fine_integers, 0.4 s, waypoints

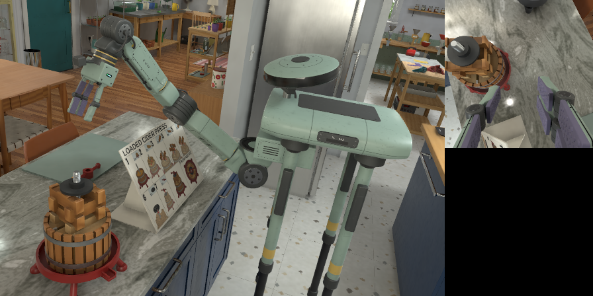R 693 383 406, 20 40 -89, 90 -44 1, 47. Base. Camera 136 1304 808, 15 -90 -41, -97 -22 13
69329,38331,40624,-24128,-15115,-5755,4729,0,0,0

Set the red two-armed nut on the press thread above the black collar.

74561,24373,41075,-22169,-17241,-5366,4729,-12,11,0
